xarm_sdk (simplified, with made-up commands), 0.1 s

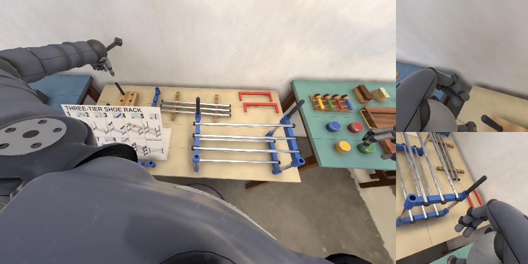R 470 -399 342, 0 0 -100, 42 91 0, 36, tips 15 21 124, 24 72 126, 6 72 125, -10 40 66, -21 39 60. L 479 715 224, 8 10 -99, -30 -95 -12, 32, tips 15 -23 124, 24 -70 126, 6 -70 126, -10 -40 66, -21 -40 59. Base. Head 25 63. Camera 107 27 751, 41 19 -89, 42 -91 0
right.set_servo_cartesian([470.1, -399.5, 342.4, -180.0, 0.0, 155.2])
right.set_gripper_position(320)
right.move_thumb(15.2, 20.7, 124.3)
right.move_index(23.9, 71.9, 125.7)
right.move_middle(5.9, 71.9, 124.8)
right.move_ring(-9.8, 40.1, 66.0)
right.move_little(-21.4, 39.5, 59.8)
left.set_servo_cartesian([478.8, 715.1, 224.2, -173.1, -2.5, -17.8])
left.set_gripper_position(284)
left.move_thumb(15.2, -23.5, 124.3)
left.move_index(24.1, -70.5, 125.6)
left.move_middle(5.8, -70.5, 125.7)
left.move_ring(-9.7, -40.4, 65.8)
left.move_little(-21.0, -39.6, 59.0)
base.move(0.0, 0.0, 0.0)
head.move(25.0, 63.0)

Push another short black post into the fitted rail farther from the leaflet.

right.set_servo_cartesian([470.3, -399.7, 342.7, -180.0, 0.0, 155.2])
right.set_gripper_position(318)
right.move_thumb(14.8, 20.3, 124.3)
right.move_index(24.0, 71.8, 125.7)
right.move_middle(5.4, 71.9, 124.8)
right.move_ring(-9.8, 40.1, 65.9)
right.move_little(-20.8, 39.6, 59.0)
left.set_servo_cartesian([481.0, 730.1, 184.2, -171.0, -2.7, -10.9])
left.set_gripper_position(278)
left.move_thumb(15.4, -23.6, 124.2)
left.move_index(24.0, -69.8, 125.6)
left.move_middle(5.8, -70.4, 125.7)
left.move_ring(-9.8, -40.4, 65.1)
left.move_little(-20.8, -39.6, 59.1)
